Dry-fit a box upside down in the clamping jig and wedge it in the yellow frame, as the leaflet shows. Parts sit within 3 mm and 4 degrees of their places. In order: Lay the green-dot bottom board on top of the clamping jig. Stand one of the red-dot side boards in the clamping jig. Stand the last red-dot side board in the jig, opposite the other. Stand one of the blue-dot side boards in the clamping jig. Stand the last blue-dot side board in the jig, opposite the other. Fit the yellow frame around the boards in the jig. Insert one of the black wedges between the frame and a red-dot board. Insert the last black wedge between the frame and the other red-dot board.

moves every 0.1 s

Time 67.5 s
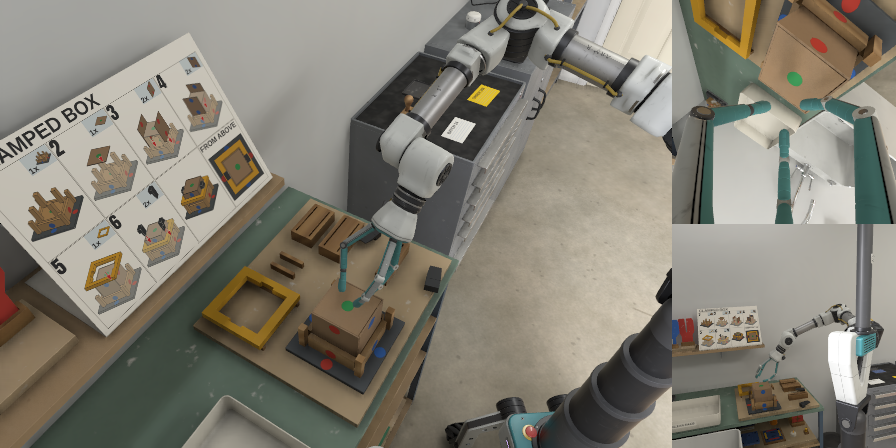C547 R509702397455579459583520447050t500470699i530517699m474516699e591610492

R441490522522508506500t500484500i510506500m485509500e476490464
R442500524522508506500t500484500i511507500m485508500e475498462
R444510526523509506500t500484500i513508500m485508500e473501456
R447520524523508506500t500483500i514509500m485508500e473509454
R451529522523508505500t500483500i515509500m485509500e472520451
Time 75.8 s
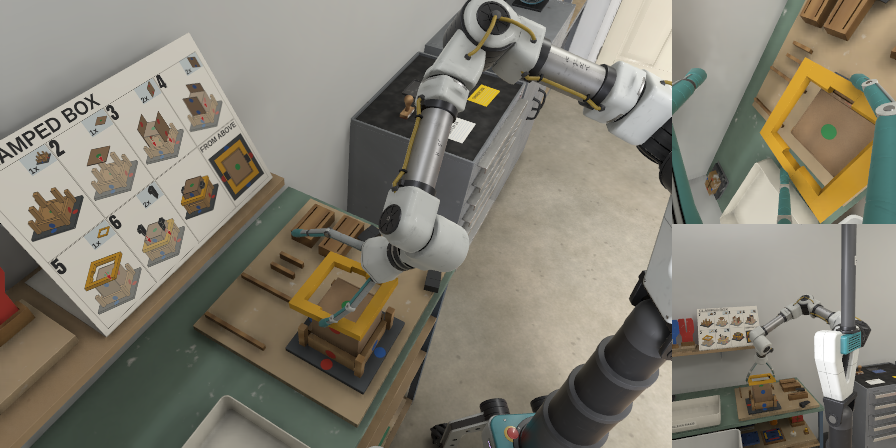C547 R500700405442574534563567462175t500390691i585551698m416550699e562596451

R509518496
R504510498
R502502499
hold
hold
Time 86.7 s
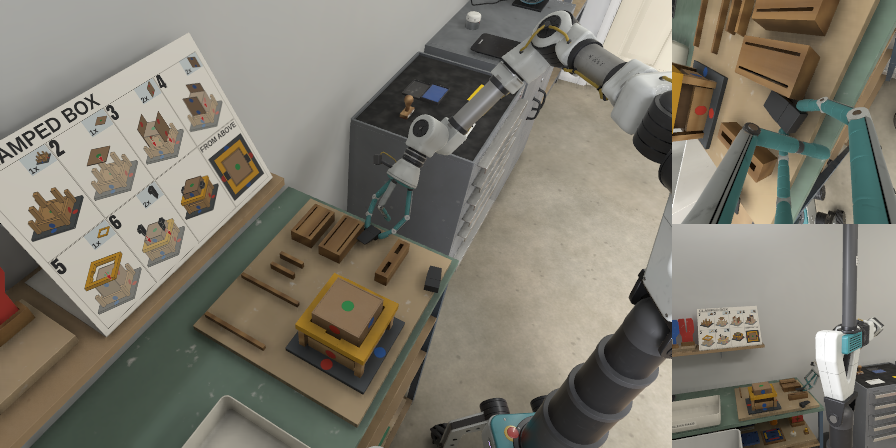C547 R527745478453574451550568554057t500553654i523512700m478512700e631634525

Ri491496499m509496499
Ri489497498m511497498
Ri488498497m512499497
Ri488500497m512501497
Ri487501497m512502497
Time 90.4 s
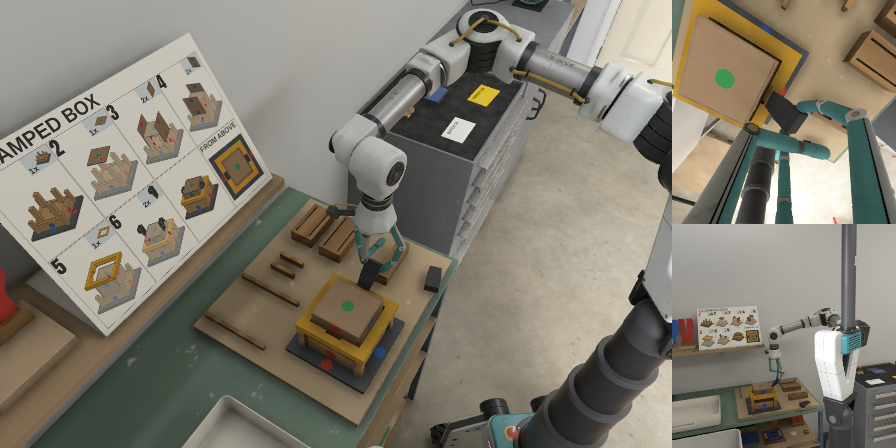C547 R520713421500600499552500585056t500553654i522513700m478513700e574617488

R495495488
R492492482
R490490480e489495483
R489492479
R490497480
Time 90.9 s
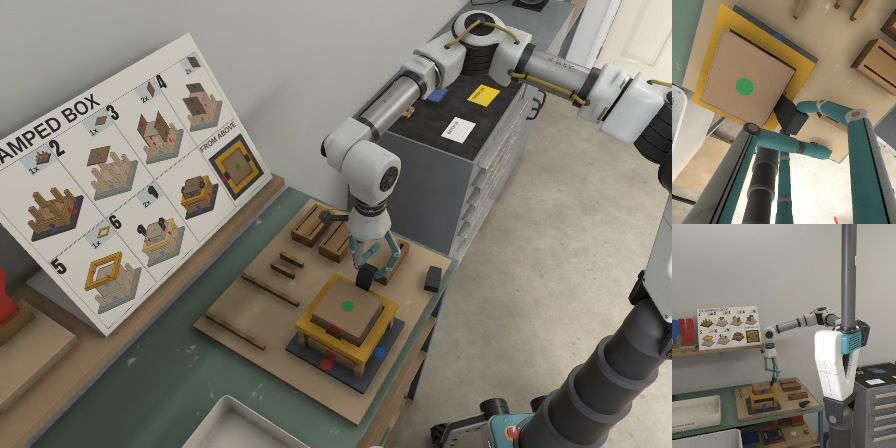C547 R517710414500600500552500585057t500553654i522514701m478514700e570616483

R492507484
R495515489
R498520494
R500520497
R501519498
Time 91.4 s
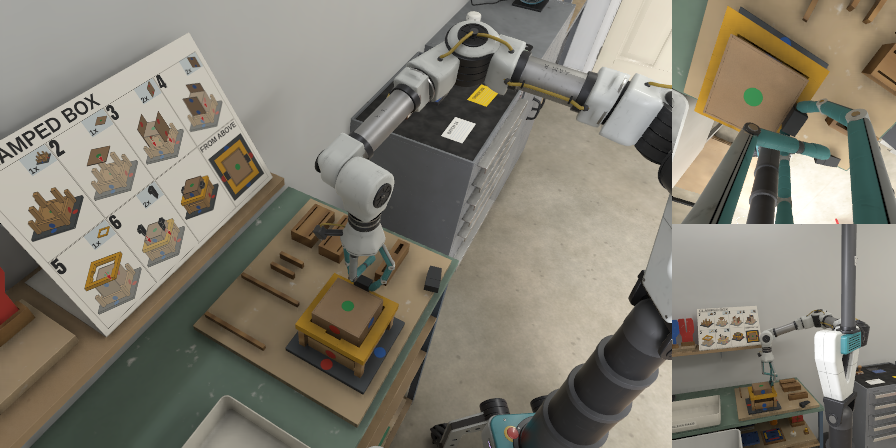C547 R515717411500600500552500585057t500553654i522514701m478514700e567619478

R501517499
R501514499
R501511499
R502506499
hold
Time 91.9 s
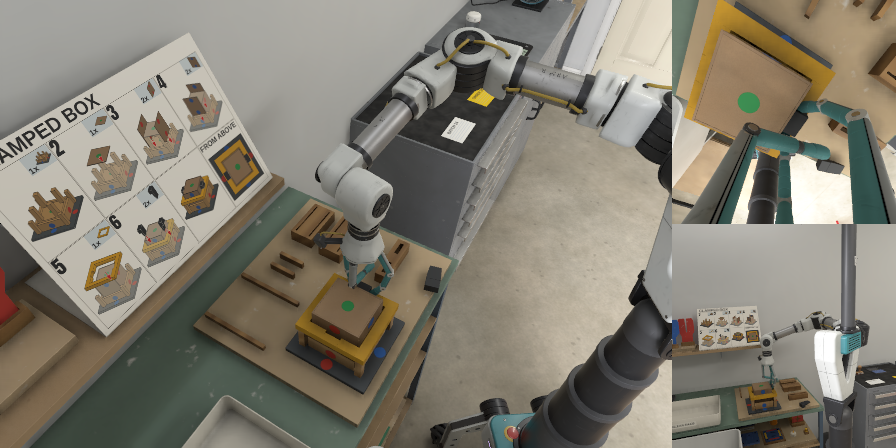C547 R515722411500600500552500585057t500553654i522514700m478514700e566622478

hold
Ri507504500m493504500
hold
Ri507504500m493504500
Ri504502500m496502500
Ri501500500m499500500
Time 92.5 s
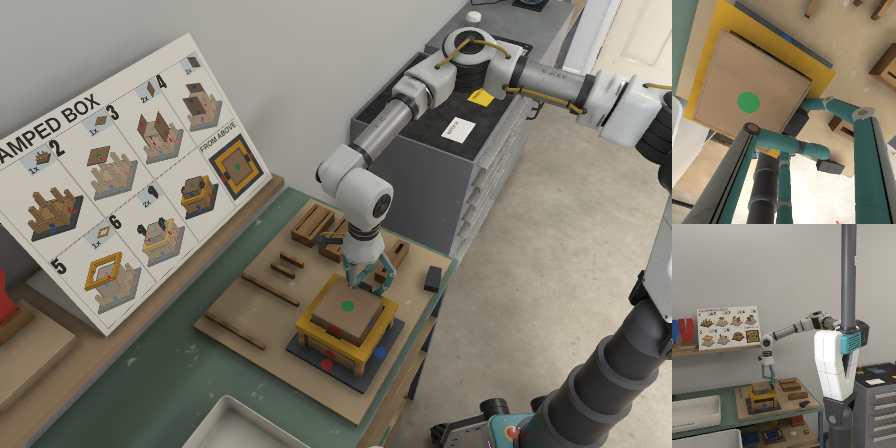C547 R515722411500600499552500585068t500553654i529518700m471518700e567622478

Ri500499499m500499499
hold
hold
Ri500499500m500499500
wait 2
R501487499
R502476499501500499500
R505464499505499498500
R512462499509497496500
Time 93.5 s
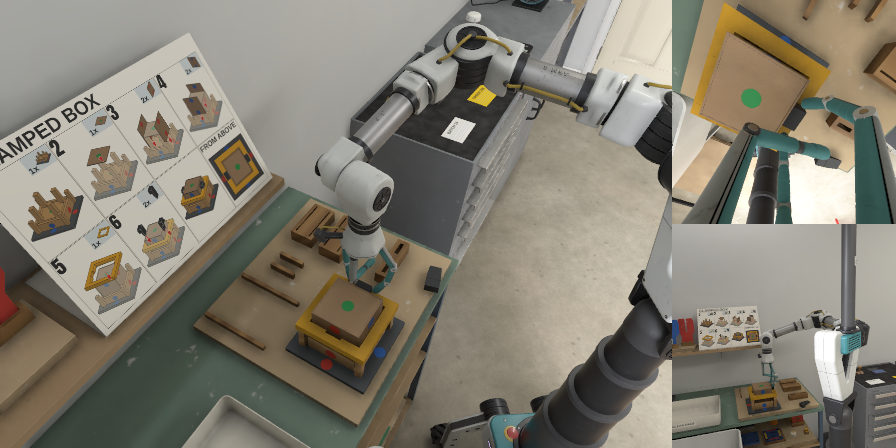C547 R515717411501600501552499585067t500553654i529517700m471517699e567619478

R524470499514495495500e494475482
R536483500518494493500
R547500501520494492500
R551512503521494491500
R550521505522494491500
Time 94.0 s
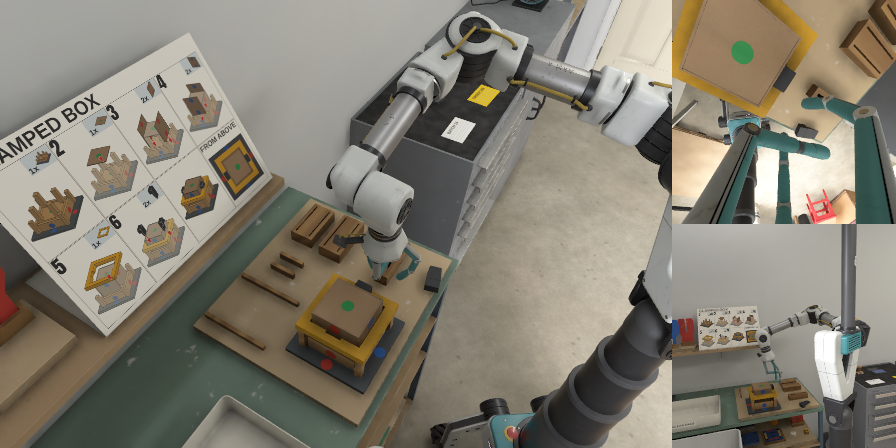C547 R529711413509597524544475586067t500553654i529517700m471517699e563612469

R545525505522494491500
R542528507522494491500
R540531508521494490500
R540535511521494490500
R541538513521494490500
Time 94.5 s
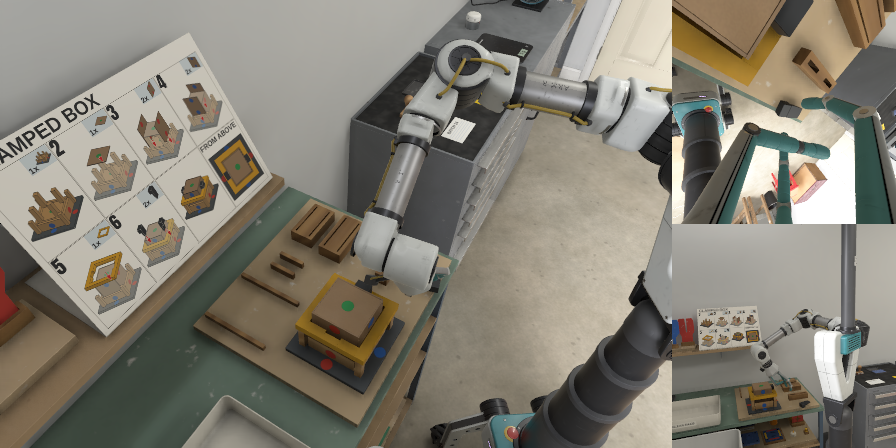C547 R549724419518582555530442576067t500553654i529517700m471517699e556621451

R537540514520494491500
R530538514519494492500
R521534513514496494500e496530472
R513528511509497496500
R507518507505499498500
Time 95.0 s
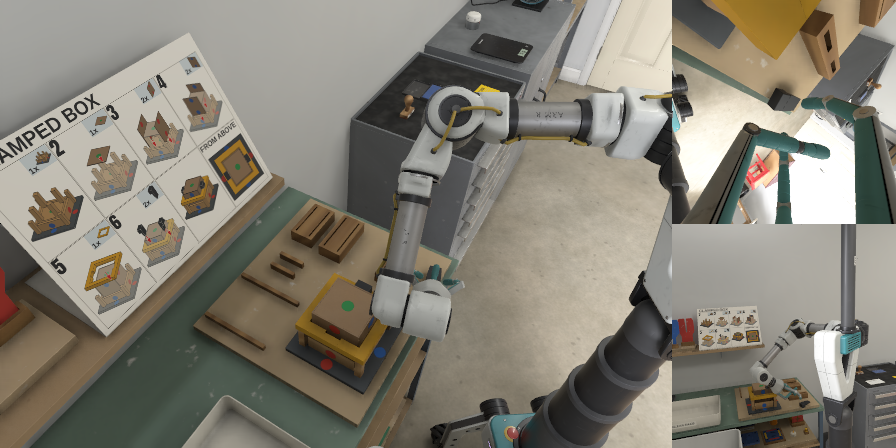C547 R558736425521567572520425564067t500553654i529517700m471517699e555631441

hold
hold
hold
hold
R499490496
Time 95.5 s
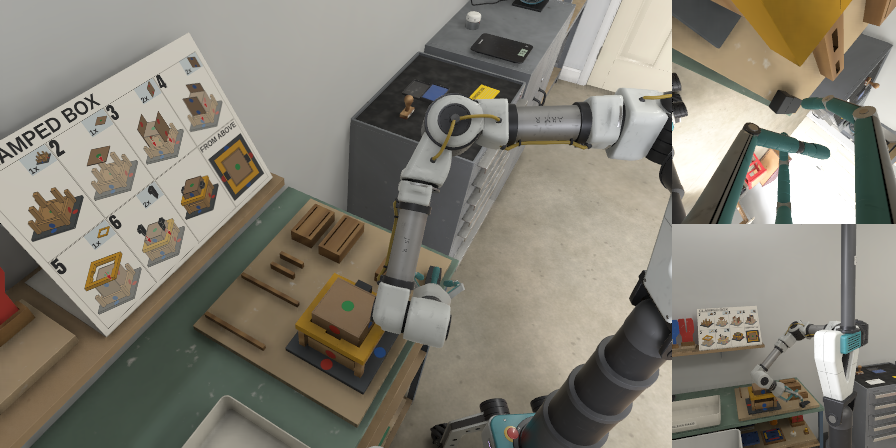C547 R559739426522565573519424562067t500553654i529517700m471517699e555633440

R498483493499500500500
R498483493
R500491496
R502504501
R503513505
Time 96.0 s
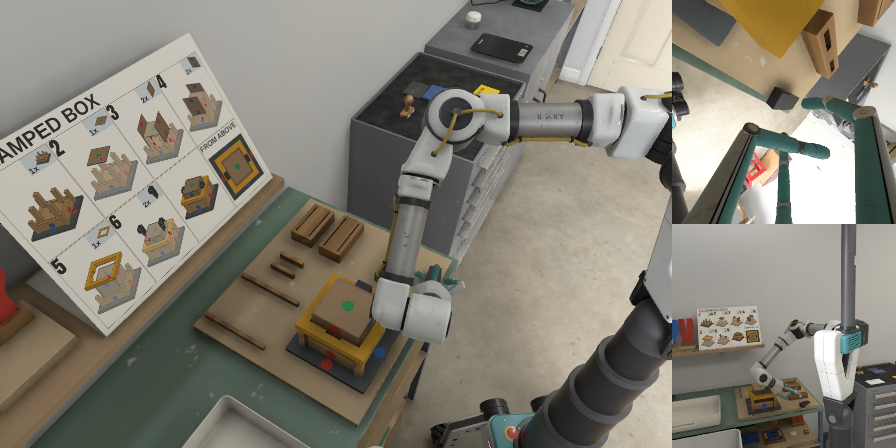C547 R558736425522566572519425563067t500553654i529517700m471517699e554630440

R503513506
R503508503
hold
hold
R501499499
hold
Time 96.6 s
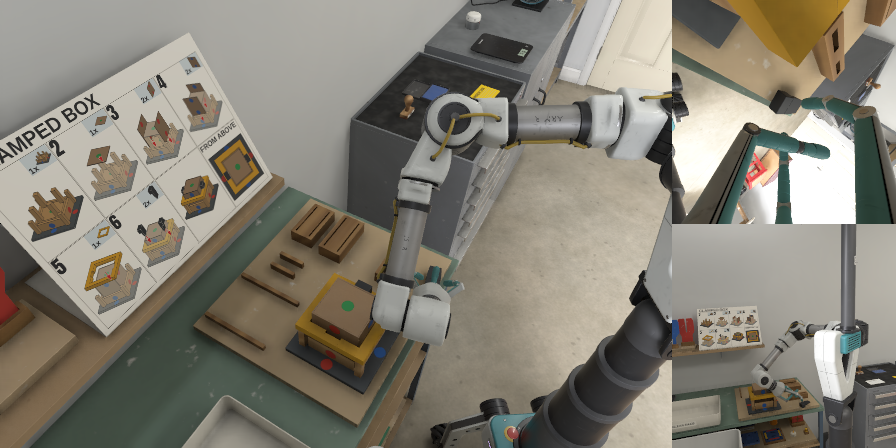C547 R559739426522566572519424563067t500553654i529517700m471517699e555633440

R500494497
R499486494
R499483492
hold
R501498498
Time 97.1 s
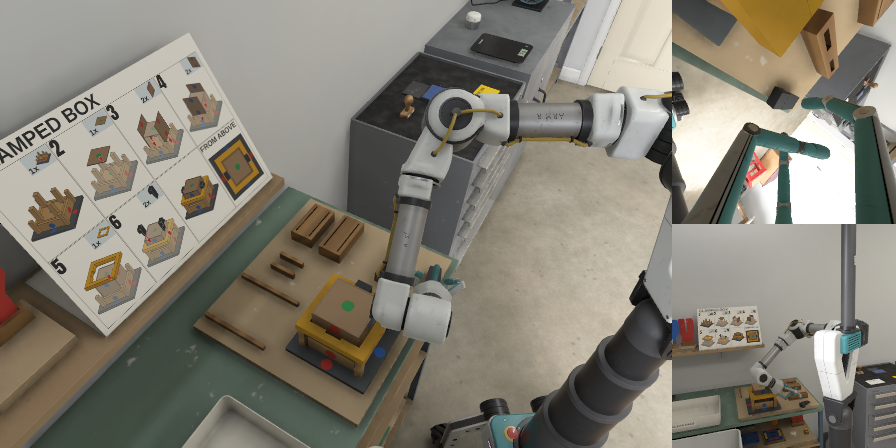C547 R558735425522566572519425563067t500553654i529517700m471517699e554630440

R502510504
R503514506
R503511505
hold
hold
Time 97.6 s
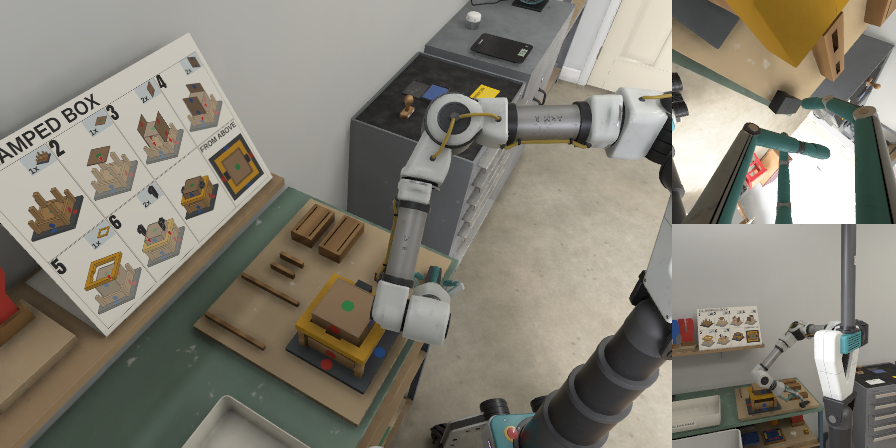C547 R559739426522566572519424563067t500553654i529517700m471517699e555633441

hold
hold
R500490495
R499482492
R499483492
R501491495
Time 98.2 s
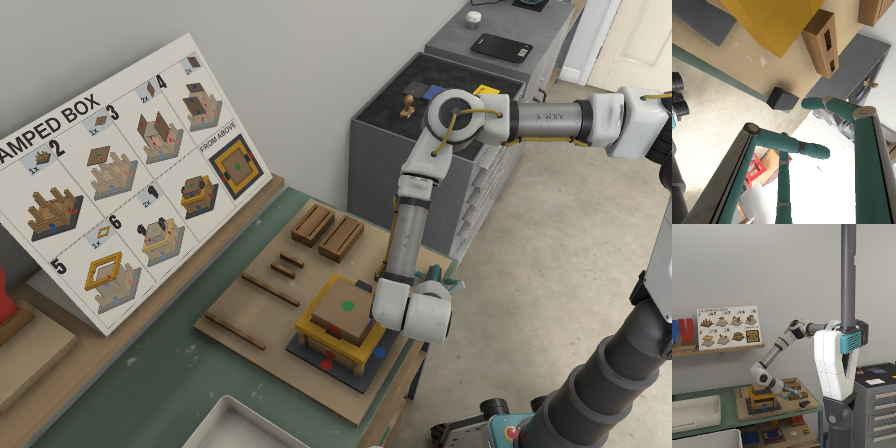C547 R558735425522566572519425563067t500553654i529517700m471517699e555631440

R502504501
R503513506
R503514506
hold
hold
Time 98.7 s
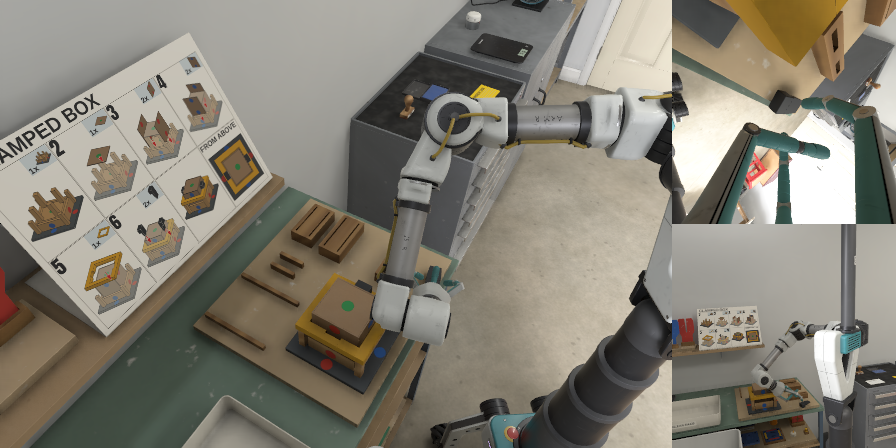C547 R559739426522566572519424563067t500553654i529517700m471517699e555633441

hold
hold
R500490496
R499483492
R499483492
R500491495
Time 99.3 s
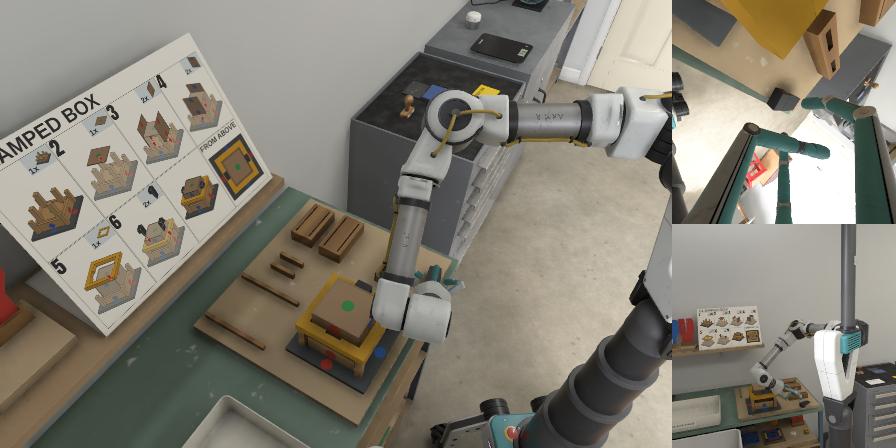C547 R558735425522566572519425563067t500553654i529517700m471517699e555631440

R502504501
R503513506
R503513506
hold
hold
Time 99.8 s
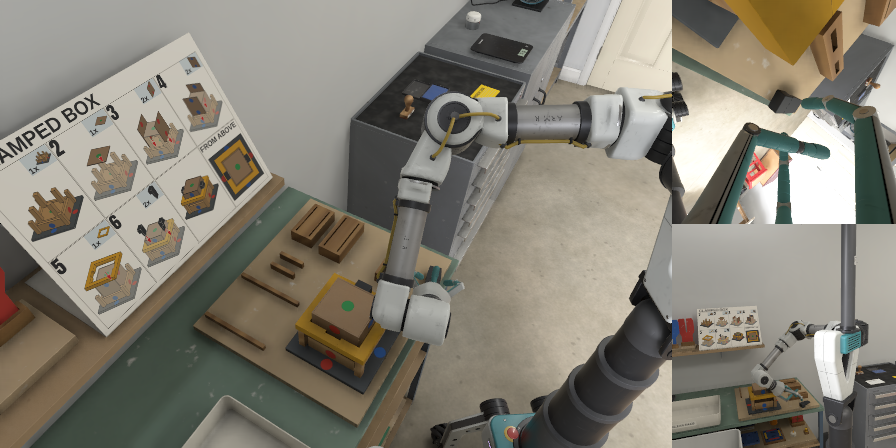C547 R559738426522566572519424563067t500553654i529517700m471517699e555633441

R501500499
hold
hold
R500490495
R499483492
R499483492
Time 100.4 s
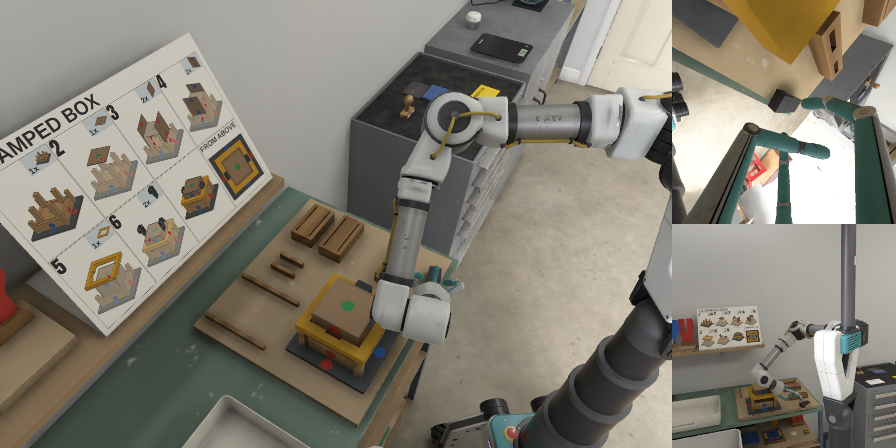C547 R558737426522566572519425563067t500553654i529517700m471517699e555632441

R501491496
R502504502
R503513506
R503514506
hold
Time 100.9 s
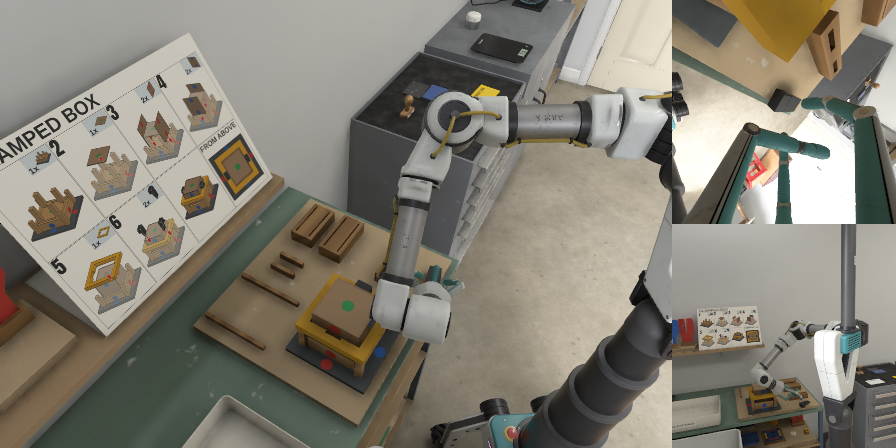C547 R559738426522566572519424563067t500553654i529517700m471517699e555633441

hold
hold
hold
R502499501495500501500
R503499503490500503500
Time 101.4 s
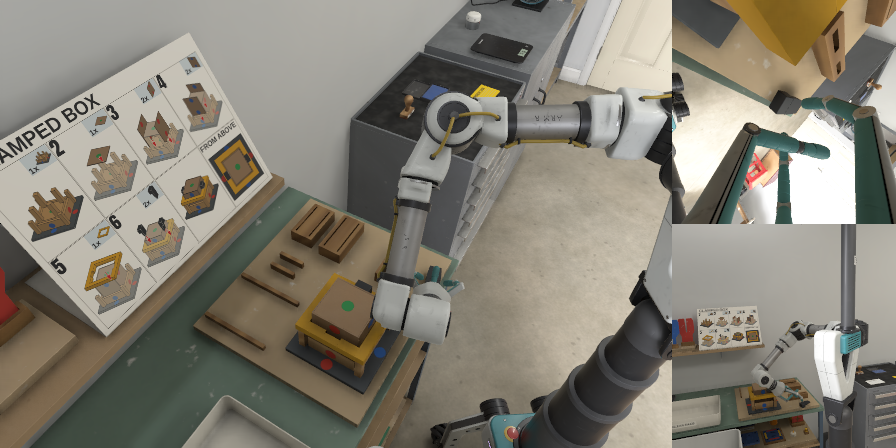C547 R559739427522567571519426564067t500553654i529517700m471517699e555633442

R503499506486500504500
R504499508484500505500
R504499508484501505500
R504500507484501505500e515497553
R504503507485500505500
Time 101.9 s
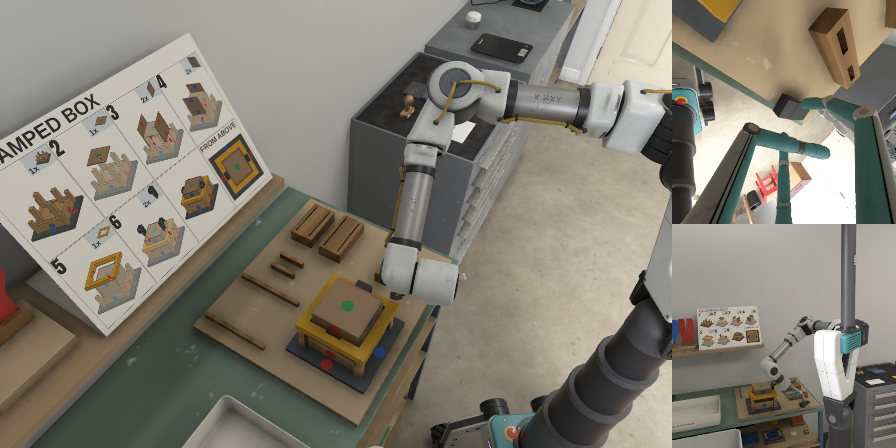C547 R560740429517582554524443579067t500553654i529517700m471517699e558628458

R504507507486500504500
R504514507490500503500
R503519506
R502521505
R502519503
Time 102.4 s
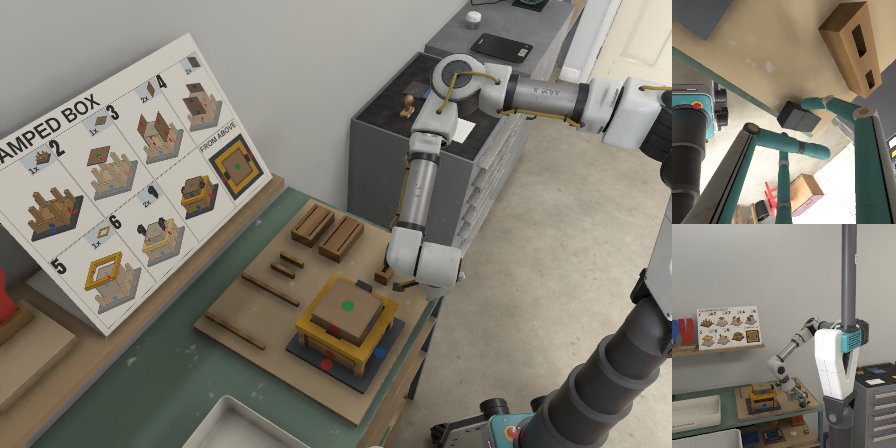C547 R560747431514588545526453584067t500553654i529517700m471517699e562631470

R502513502
hold
hold
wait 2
Ri494497500m506497500
hold
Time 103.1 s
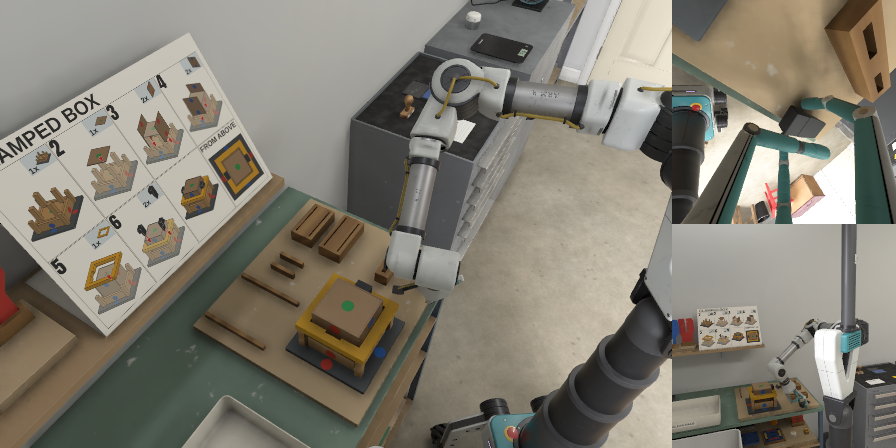C547 R561750432514588545526453584065t500553654i528516700m472516699e562633469

Ri494496500m506497500
Ri495497500m505497500
Ri494497500m506497500
Ri493497500m507497500
Ri492497499m508497499
Ri490496498m509496498
Ri489497497m511496497
hold
Ri489498497m512497497
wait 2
R500487498
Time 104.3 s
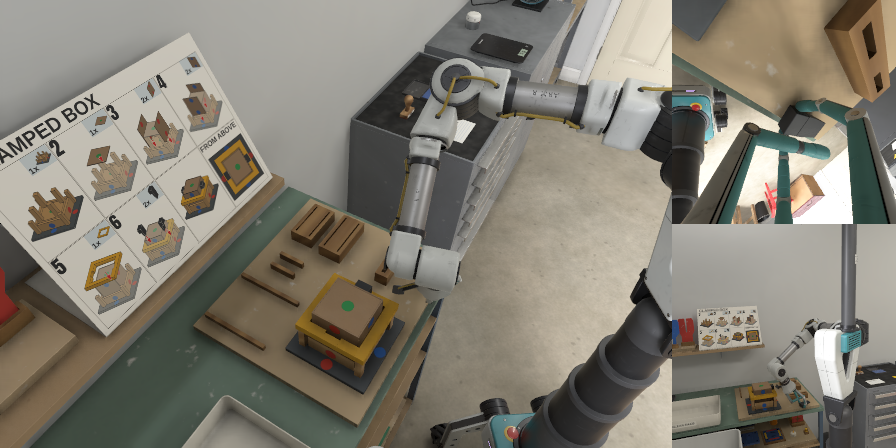C547 R561750432514588545526453584056t500553654i522512700m478512700e562633470

R498474496
R489460488
R480453480
R471452471
R465453465
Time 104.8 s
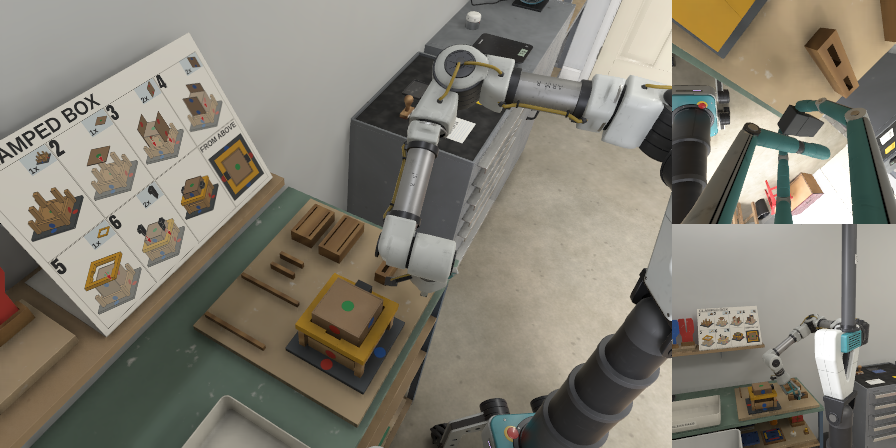C547 R554734425514588545526453585055t500553654i522512700m478511700e562625468

R462456461499501501500
R461458460496501503500
R461460460493502505500
R462461460490503507500
R461461460488504508500e499483492
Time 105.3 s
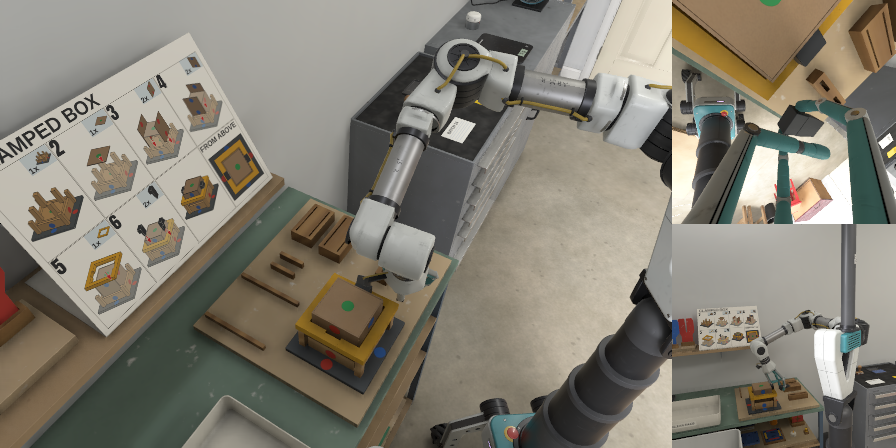C547 R537718409510592537530461587055t500553654i522512700m478511700e559618460

R461462459486505508500e500483494
R461464458485505508500
R460467458485505508500
R459471457484505508500
R457475457484505508500
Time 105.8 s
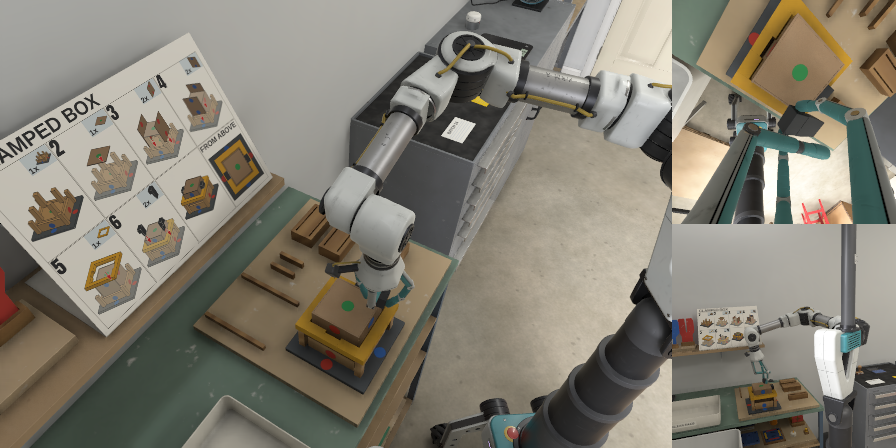C547 R520705391502599517540484590055t500553654i522512700m478511700e558613456

R455481457484506508500
R453487458484506508500
R452496461483506507500
R453505466482505507500
R459516477481505507500
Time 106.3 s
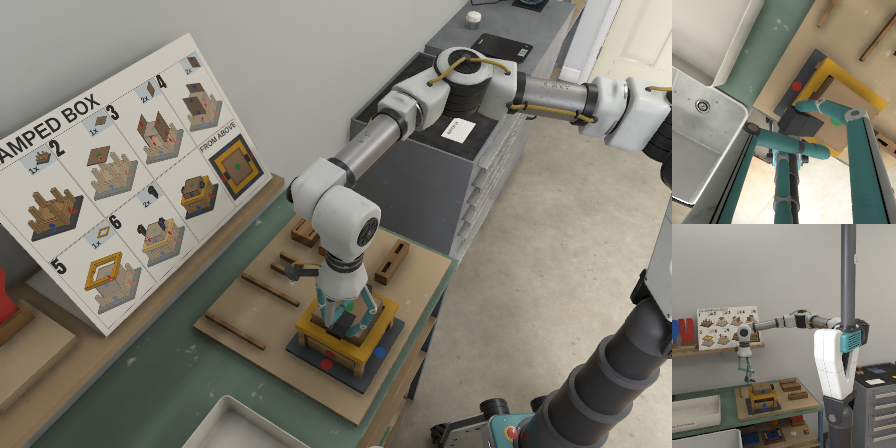C547 R500703374493600494547508588055t500553654i522512700m478511700e556617450

R469526489482505506500
R481530503484505505500
R491529511487504504500
R498520510
R501511506496501502500
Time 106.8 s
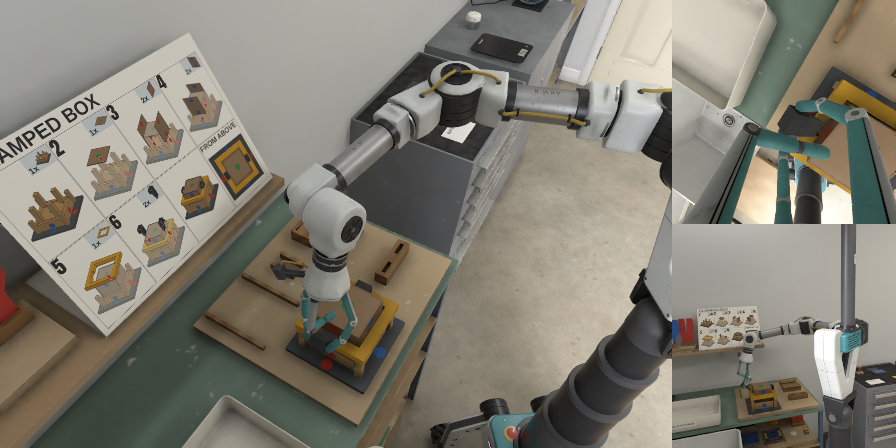C547 R492713374487596476551527582055t500553654i522512700m478511700e558628458

hold
hold
hold
hold
R504497503503499499500
R506495507506499498500
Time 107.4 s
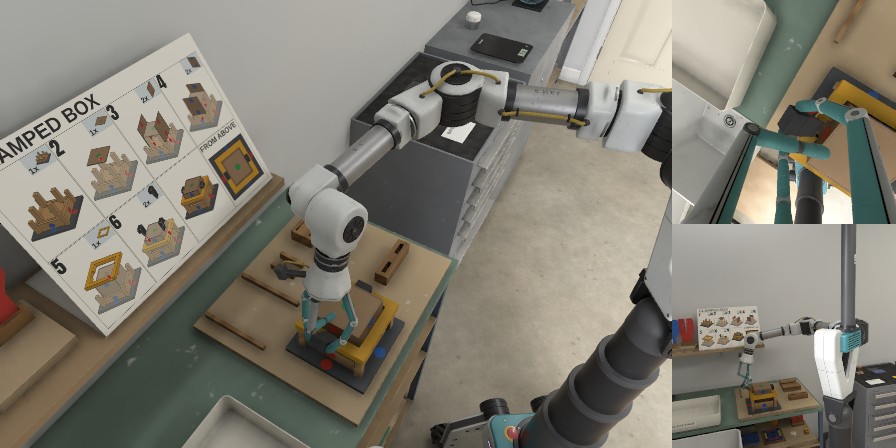C547 R493714374487596476551527582055t500553654i522512700m478511700e558629459

R507491508509499496500
R506490507511499494500
R506490505513499492500
R505492505514500491500
R506493505515500491500
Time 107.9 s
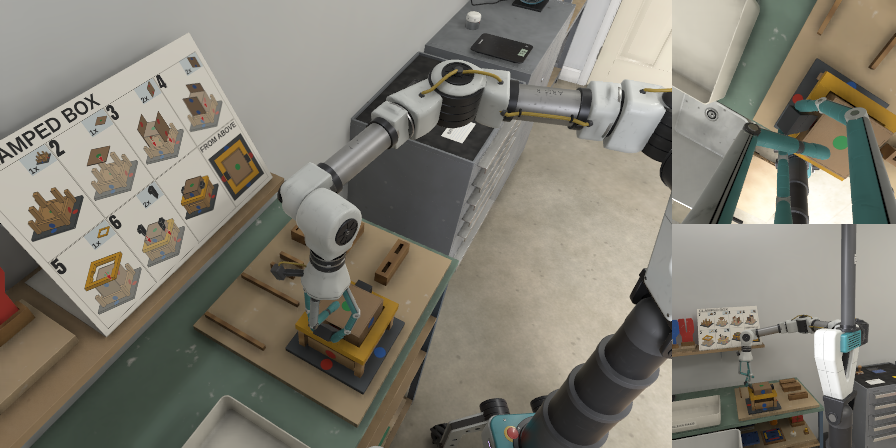C547 R495711378495599490551511585055t500553654i522511700m478511700e556625452

R506496506515500492500
R506498507515500492500
R505500507515500492500
R504504504514500492500
R502508501514500492500
